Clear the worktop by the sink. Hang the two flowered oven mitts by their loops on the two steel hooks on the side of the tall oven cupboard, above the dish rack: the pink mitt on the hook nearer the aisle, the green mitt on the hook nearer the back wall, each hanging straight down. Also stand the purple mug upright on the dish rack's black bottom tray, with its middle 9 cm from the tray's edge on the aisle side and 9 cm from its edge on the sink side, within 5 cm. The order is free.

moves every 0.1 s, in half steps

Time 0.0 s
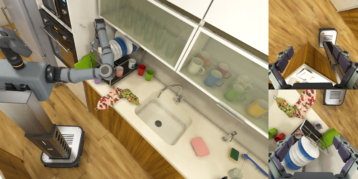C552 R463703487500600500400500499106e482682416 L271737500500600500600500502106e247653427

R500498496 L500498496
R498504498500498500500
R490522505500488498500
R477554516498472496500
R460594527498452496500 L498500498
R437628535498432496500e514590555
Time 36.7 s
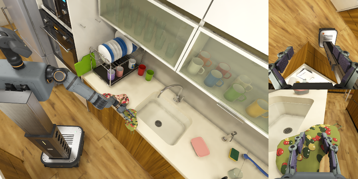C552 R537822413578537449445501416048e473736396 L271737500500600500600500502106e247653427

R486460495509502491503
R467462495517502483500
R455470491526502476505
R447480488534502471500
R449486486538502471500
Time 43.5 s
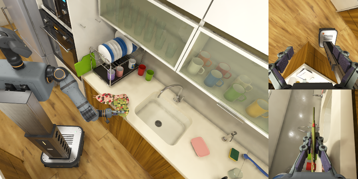C552 R514807418599495510506599489008e457738373 L271737500500600500600500502106e247653427

R401434594491480483500
R401430592491480485500
R401428592493478485500
R401424590493478485500
R403420590493476485500
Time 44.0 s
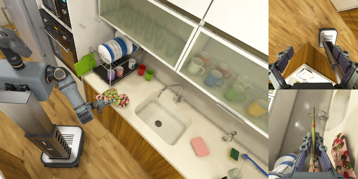C552 R495793437596487524517597485008e452741369 L271737500500600500600500502106e247653427

R407416590493476485500
R409414589493476485500
R413410589495476484500
R415408589495474484500
R419404589497474484500
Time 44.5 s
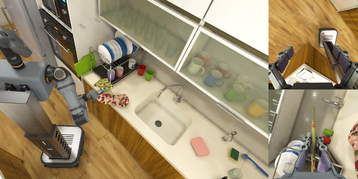C552 R477776455590480540529594483008e444744366 L270737500500600500600500502106e247653427

R421402589499474482500
R423400590500474480500
R425398590502474478500
R427398590502474476500
R429398590504474476500
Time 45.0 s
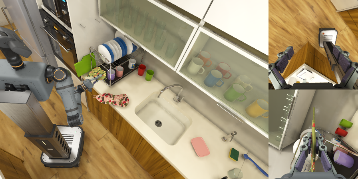C552 R462756473578469553543590489008e435750366 L270737500500600500600500502106e247653427

R429396592506476473500
R431396592508476473500
R433396592508476473500
R435396593508476473500
R441396595506480473500
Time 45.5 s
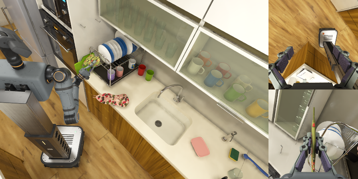C552 R449736492563453562559581501008e425761375 L270737500500600500600500502106e247653427

R450396598504484474500
R462398603498494474500
R472400607490504475500
R485406612484512475500
R493410613478518476500
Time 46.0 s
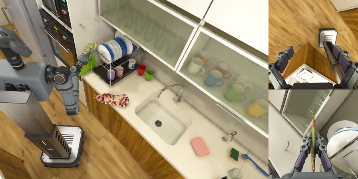C552 R443717514555446564572569497008e420774398 L270737500500600500600500502106e247653427

R503418616474522478500
R509424620470526478500
R514434623466528479500
R518448623462526479500
R519464619460524477500
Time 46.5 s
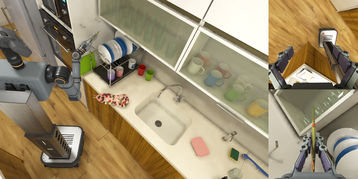C552 R446704536559451564578556472008e416776431 L270737500500600500600500502106e247653427

R521478609460518475500
R519492593464514477500
R518500575468510478500
R517506557475506482500
R514508547477504484500
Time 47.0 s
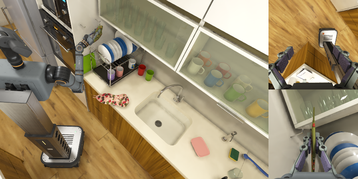C552 R450703555559459569581533451008e420771447 L270737500500600500600500502106e246653427

R513510541479504486500
R511510539481504485500
R511512539483504485500
R511510537483502485500
R513510537483502485500
